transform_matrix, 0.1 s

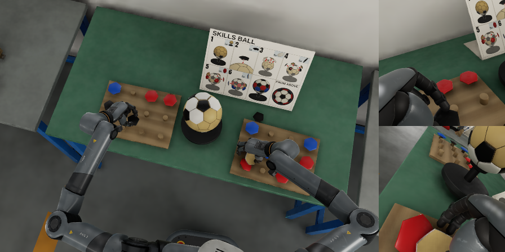R 526 -122 812, -7 7 -100, 40 91 3, 57, tips 17 10 124, 27 84 125, 6 83 125, -13 40 67. L 587 367 908, -2 -40 -91, -100 6 0, 12, tips 16 -27 123, 25 -65 125, 6 -45 63, -14 -42 56. Base. Camera 103 66 2334, 32 5 -95, 14 -99 0
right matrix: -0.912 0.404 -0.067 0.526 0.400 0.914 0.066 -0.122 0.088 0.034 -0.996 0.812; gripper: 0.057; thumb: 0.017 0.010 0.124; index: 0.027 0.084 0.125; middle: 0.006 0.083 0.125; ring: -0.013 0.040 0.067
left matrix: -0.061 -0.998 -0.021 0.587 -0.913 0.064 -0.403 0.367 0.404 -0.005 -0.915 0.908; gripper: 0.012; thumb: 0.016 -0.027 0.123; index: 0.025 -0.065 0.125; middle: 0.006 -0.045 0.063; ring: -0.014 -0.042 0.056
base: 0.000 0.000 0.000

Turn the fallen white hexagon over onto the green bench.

right matrix: -0.912 0.404 -0.067 0.525 0.400 0.914 0.066 -0.122 0.088 0.034 -0.996 0.810; index: 0.027 0.083 0.125; middle: 0.006 0.084 0.125; ring: -0.013 0.040 0.066
left gripper: 0.000; thumb: 0.018 -0.034 0.121; index: 0.025 -0.058 0.122; middle: 0.006 -0.045 0.064; ring: -0.013 -0.042 0.057
